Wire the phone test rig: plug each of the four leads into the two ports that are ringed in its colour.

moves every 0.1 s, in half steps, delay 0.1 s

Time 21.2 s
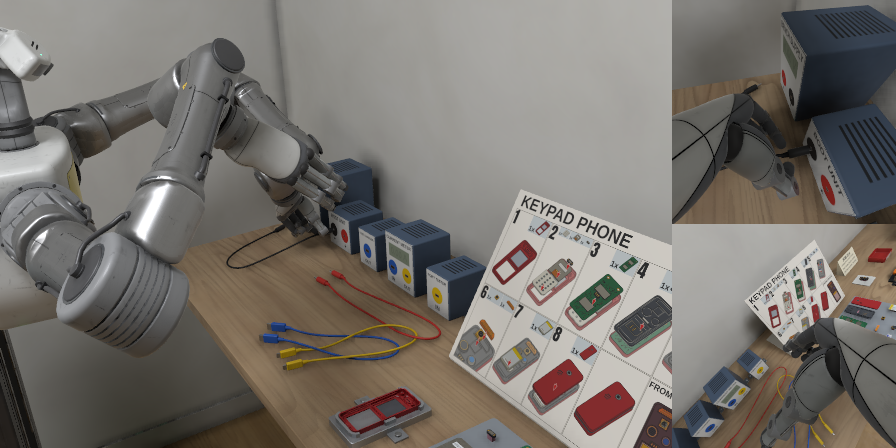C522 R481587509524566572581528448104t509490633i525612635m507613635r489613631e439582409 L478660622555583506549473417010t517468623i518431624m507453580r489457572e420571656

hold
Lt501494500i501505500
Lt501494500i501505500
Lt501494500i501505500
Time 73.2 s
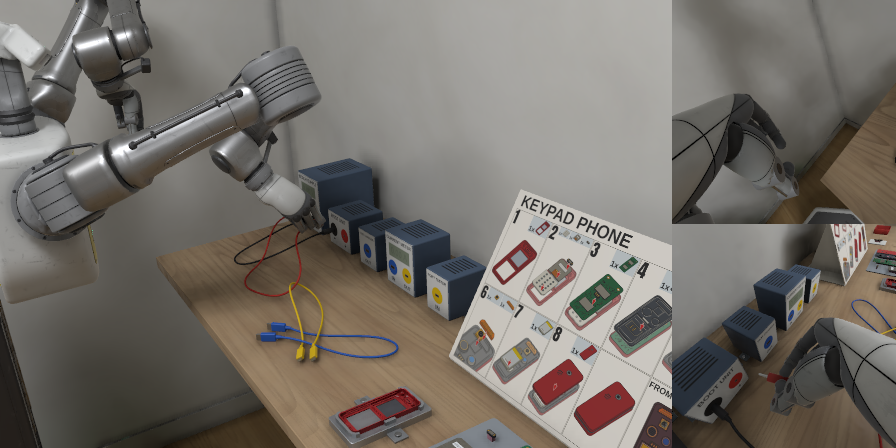C522 R475647601530583547564519425000t518540622i519560623m507548568r488547560e473558533 L385596620508600497513496401010t517468622i518431623m507453580r489457571e365516671

R499552527508536507500t502520490i503483490m500501500
R508548527506530506500t502522489i504481489
R519540527505522503500t503525487i504478486e501538535
R526530523504514500500t503524488i503479487
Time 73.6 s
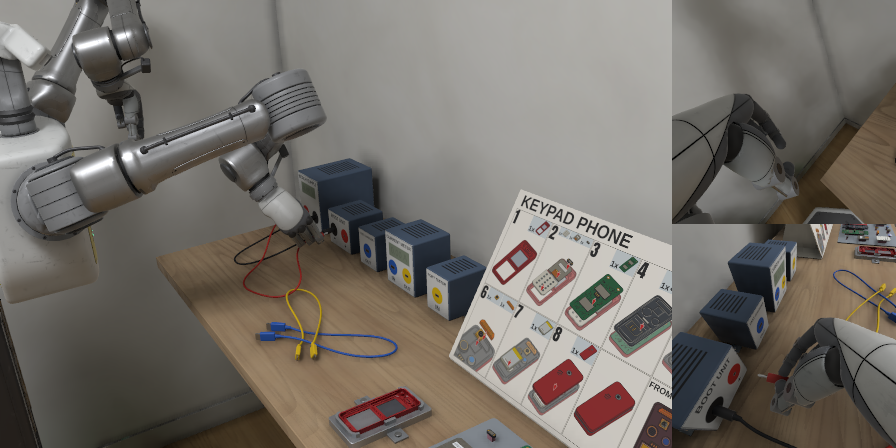C522 R477657607537582543545525414000t518540622i520560623m507549568r488547560e474568543 L385596620508600497513496401010t517468622i518431623m507453580r489457571e365516671

R523520520t503525487i504478486
R518510512t503526486i504477485
Rt502521489i503482489
Rt502516493i502487493m500500499r500501499
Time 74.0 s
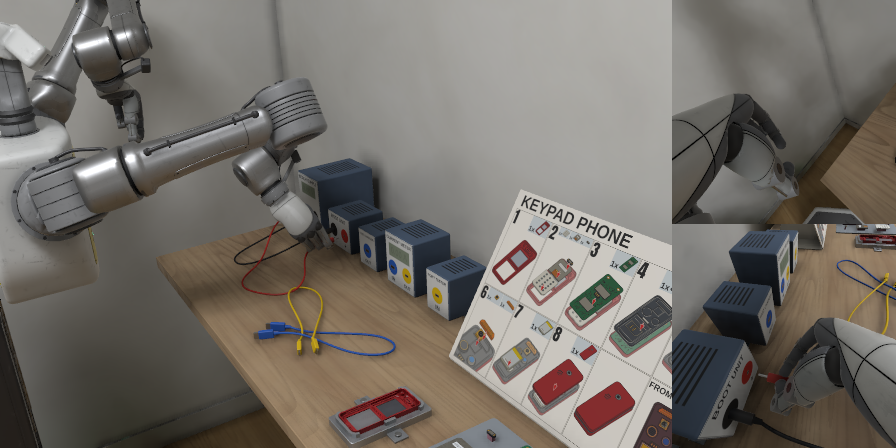C522 R481660610538582543543525413000t518540622i520560623m507549568r488547560e474571545 L385596620508600497512496401010t517468622i518431623m507453580r489457571e365516671

Rt501512495i501490496
Rt501512495
Rt501512494
Rt501512495i502490495m500500501r500499501
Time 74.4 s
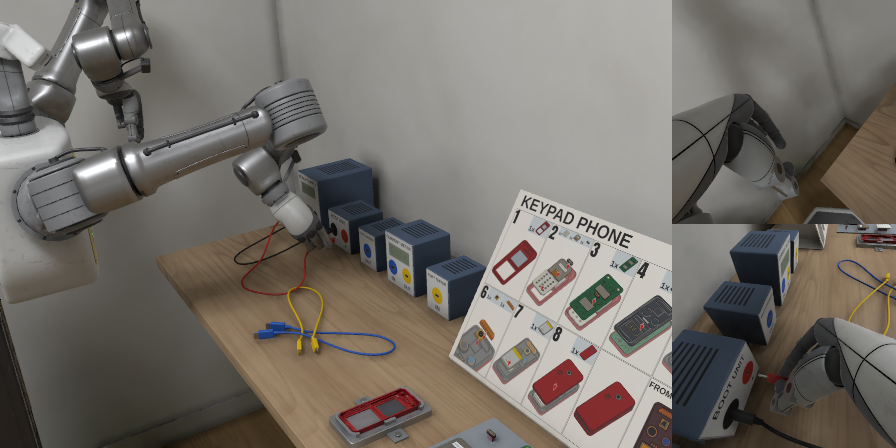C522 R481660610538582543543526413000t518540622i519560624m507549567r488547559e474571544 L385596620508600497513496401010t517468622i518431623m507453580r489457571e365516671

R499498497t501512495
Rt501512495
Rt501512495
Rt501512495
Rt501512495
Rt501512495
R505498503501502503500t501512494
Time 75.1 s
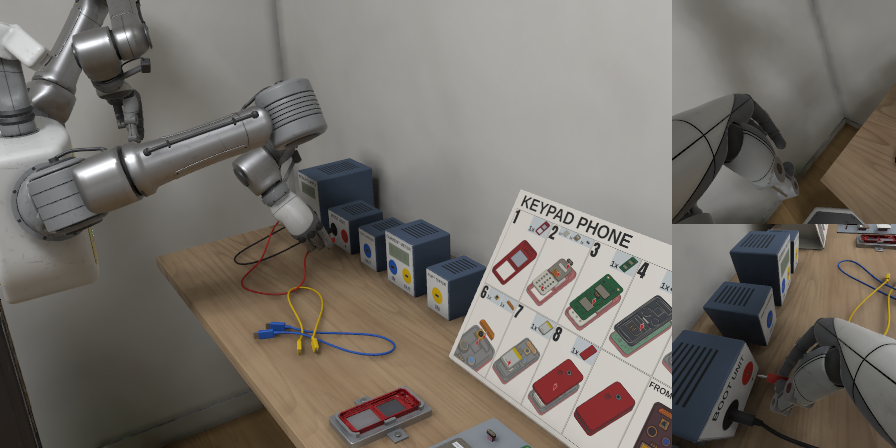C522 R481660610538582543543526413000t518540622i520560624m507549568r488546560e474570544 L385596620508600497513496401010t517468622i518431623m507453580r489457571e365516671

R512498507500502504500t501512494
R512498507t501512495
R510498506t501512495
R510498506t501512495
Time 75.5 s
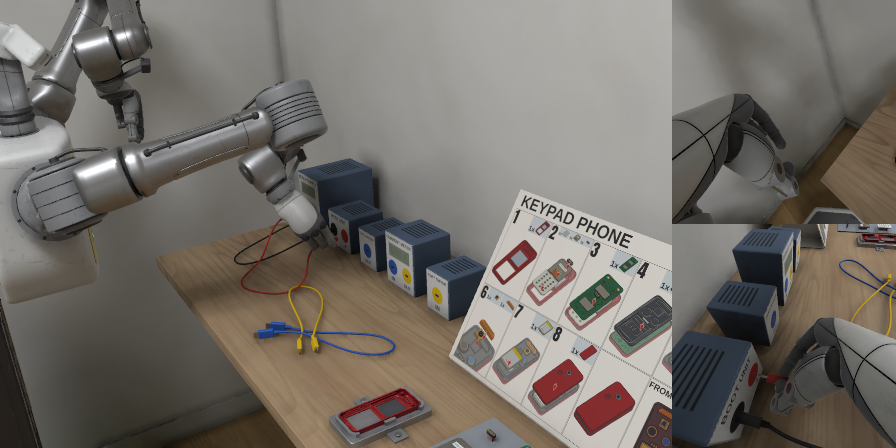C522 R484660611537583543542526413000t518540622i520560624m507549568r488546560e474571544 L385596620508600497513496401010t517468622i518431623m507453580r489457571e365516671

R510498506t501512495
R507498504t501512495
Rt501512495
Rt502515493i502487493
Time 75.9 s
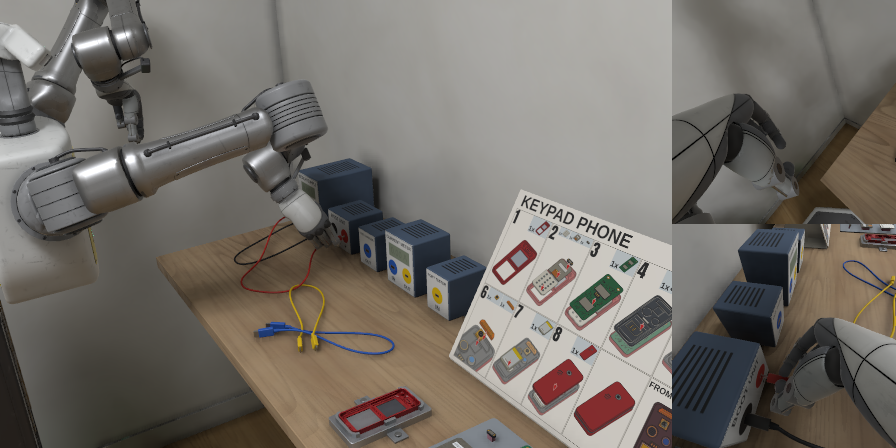C522 R485660612537583543542526413000t518540622i520560624m507549568r488546560e474571544 L385596620508600497512496401010t517468622i518431623m507453580r489457571e365516671

Rt502517492i502485492
Rt502520490i503483490
Rt502520490
R504498500t504528485i506476484
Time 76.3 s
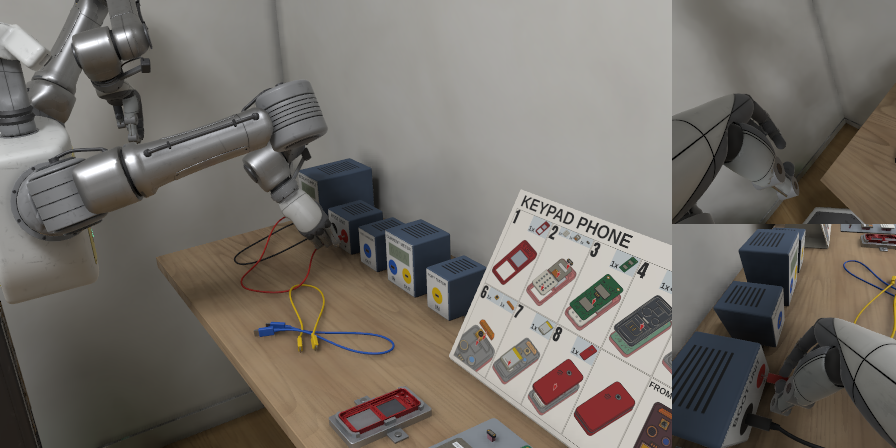C522 R486660612537582543542526413000t518540622i519560623m507549568r488546560e474571544 L385596620508600497513496401010t517468622i518431623m507453580r489457571e365516671

R511498504t505533480i507471478
R518498505t505535478i508469476
R518498505t505535478
R519498506t505535478
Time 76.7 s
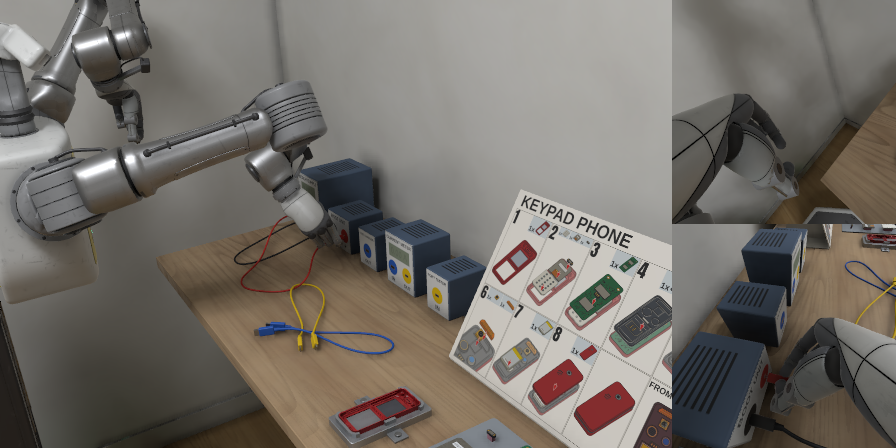C522 R487660613537583543542526413000t518540622i519560623m507549568r488546560e474572544 L385596620508600497512496401010t517468622i518431623m507453580r489457571e365516671

R518500505t505535478
R514500503t505534480i508469475
Rt505534480
Rt505534480
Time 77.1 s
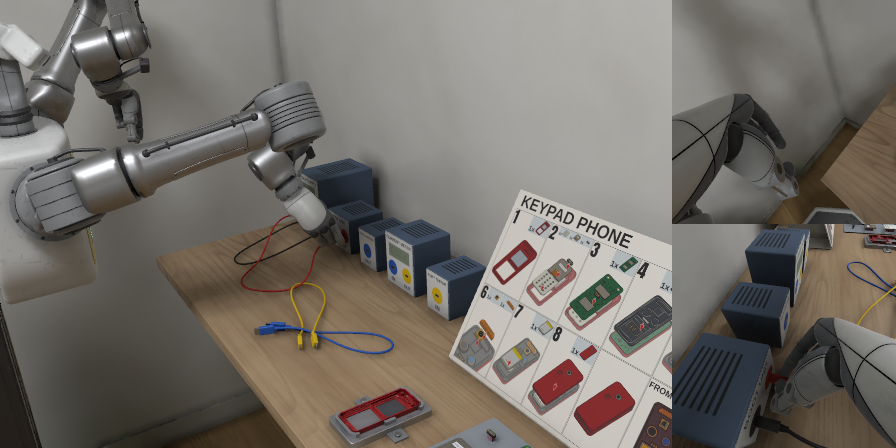C522 R488660614537583543542526413000t518540622i519560623m507549568r488546560e474572544 L385596620508600497512496401010t517468622i518431623m507453580r489457571e365516671

Rt505534479
Rt505534479
R511500501t505534479
R501498498t505534479
R497498496t505534479
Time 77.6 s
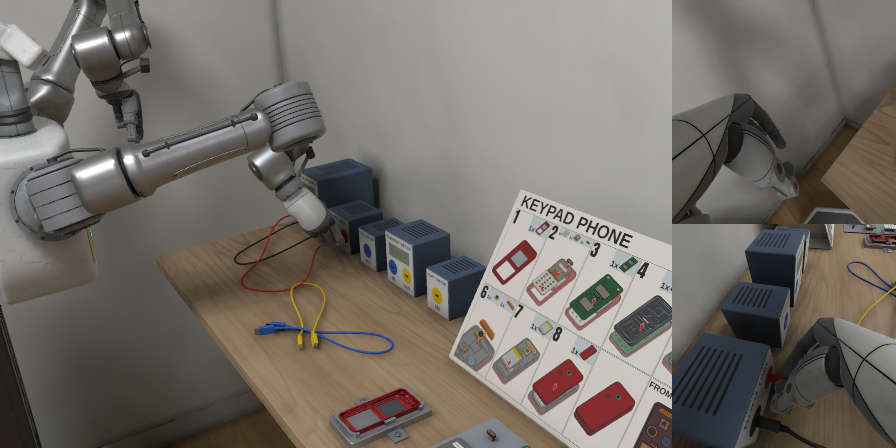C522 R488660614537583543542526413000t518540622i519560623m507549568r488546560e474572544 L385596620508600497513496401010t517468622i518431623m507453580r489457571e365516671

R497498496499500502500t505534479
R497498496t502519492i504482490
Rt500500499i500499500
Rt500499500i500501500
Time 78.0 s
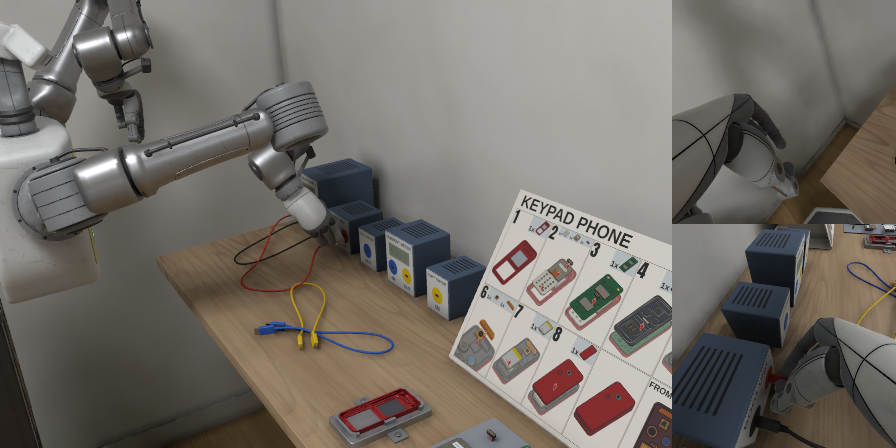C522 R488660613536583542542526413000t518539623i519560623m507549568r488546560e474571544 L385596620508600497513496401010t517468622i518431623m507453580r489457571e365516671

hold
Rt500499500i500501500
Ri500501500
Rt499496500i499506500m500500501
Rt499493500i499509500m500499505r500498505
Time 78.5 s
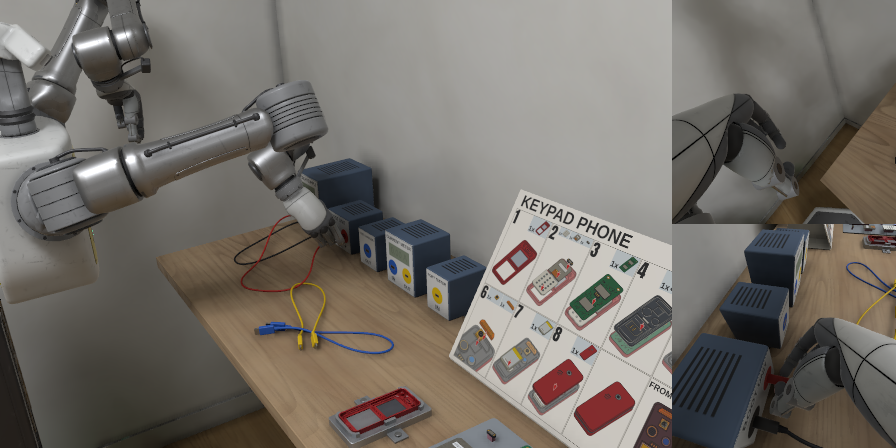C522 R488660613536583542542526413004t517536622i519563623m507549568r488546560e474572544 L385596620508600497512496401010t517468622i518431623m507453580r489457571e365516671

Ri499507500m500499506r501497507
Rt500498500i500502500m500500506r501497507
R496490495m500500506r500499506
R488476489m500499505r500500504
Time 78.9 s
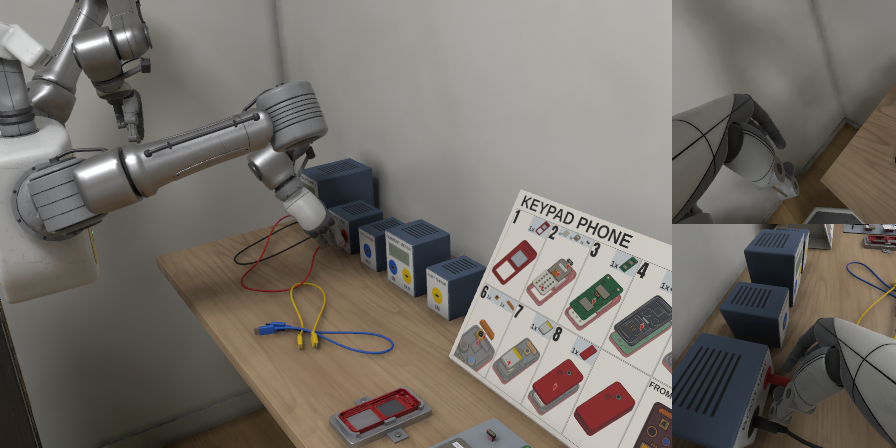C522 R487659613536583542542526413011t517531622i518569623m507548576r489543569e474571544 L385596620508600497513496401010t517468622i518431623m507453580r489457571e365516671

R484460484m500499504
R484448484
R480444482497494501500
R472446480492482502500
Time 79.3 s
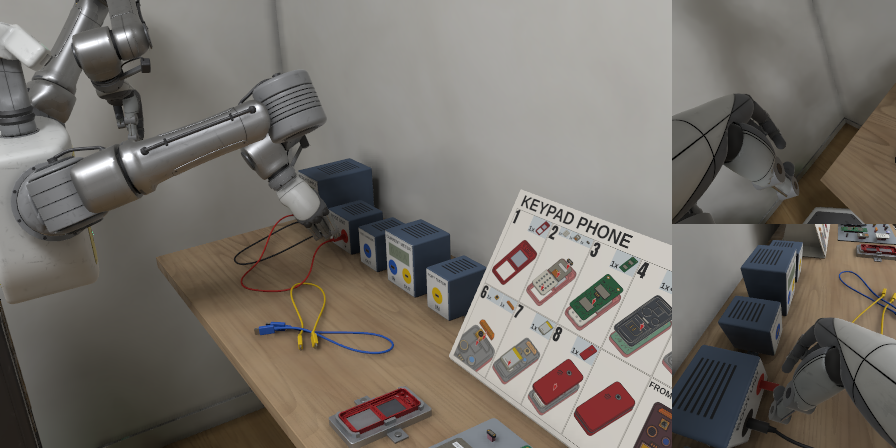C522 R484650610535583543543526414010t517532622i518569623m507547579r489543571e474565540 L385596620508600497513496401010t517468622i518431623m507453580r489457571e365516671

R468458480489472503500
R467480482486468504500
R469494485485466503500
R473500487485466503500
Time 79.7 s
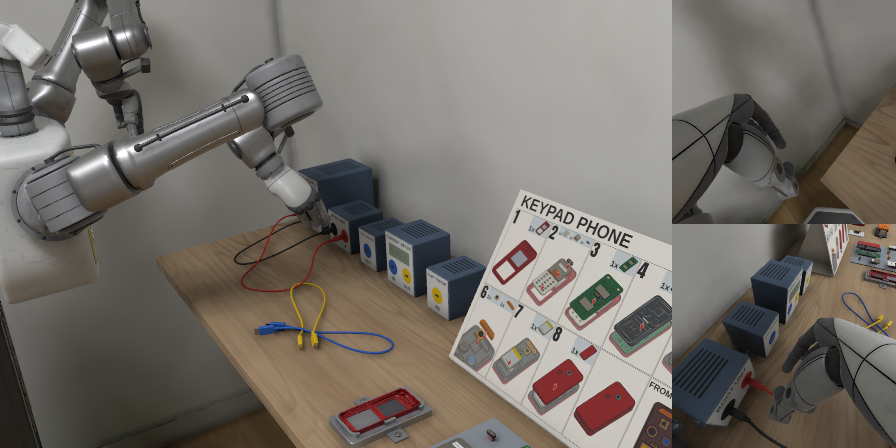C522 R477645606524588541561519423010t517532622i518569623m507547579r489543571e473559535 L385596620508600497513496401010t517468622i518431623m507453580r489457571e365516671

R474496490487468502500e495482493
R478492490488474500500
R483490493491482500500
hold
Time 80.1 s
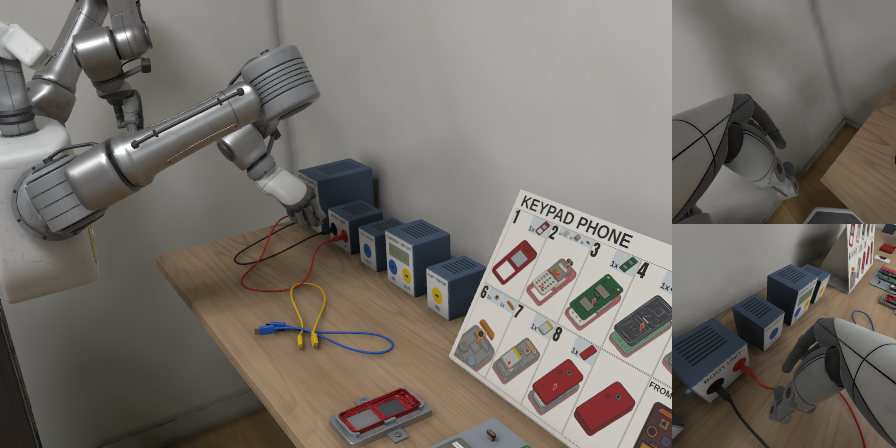C522 R472644604516591538575514435010t517532622i518569623m507547579r489543571e472555534 L385596620508600497513496401010t517468622i518431623m507453580r489457571e365516671

hold
hold
R499494497 L498496499
R498484499e501490498 L497486498e503490504
